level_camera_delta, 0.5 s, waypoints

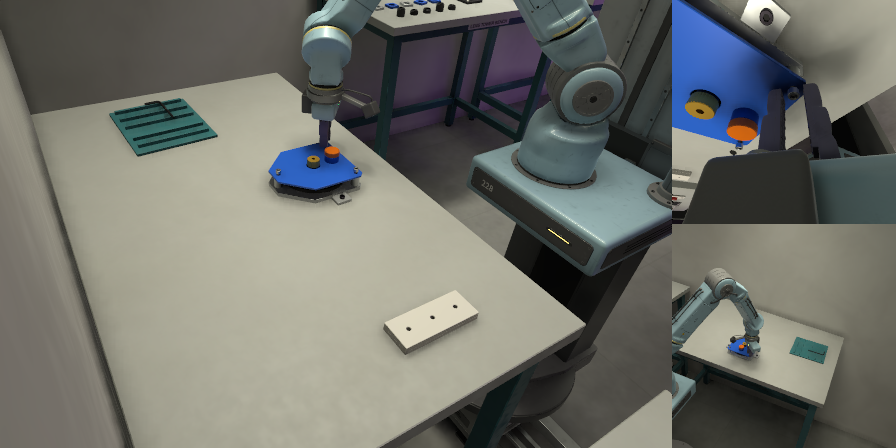R 5 493 885, 2 100 0, 17 -1 99, 17. Base. Camera 543, 4 62 78, 100 -6 0

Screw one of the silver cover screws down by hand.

R508500504499364500499 B500500500
